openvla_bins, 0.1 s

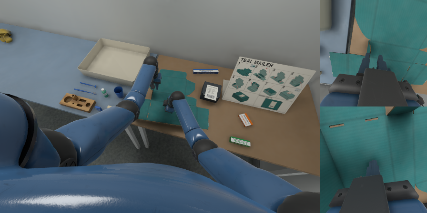R 45 15 970, -21 28 94, 20 -93 32, 0. L -37 -132 957, 6 44 90, 99 12 -12, 25. Base. Camera 1671, 0 -49 -87

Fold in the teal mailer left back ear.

128 128 128 128 128 128 1 123 127 130 128 128 128 81 128 128 128
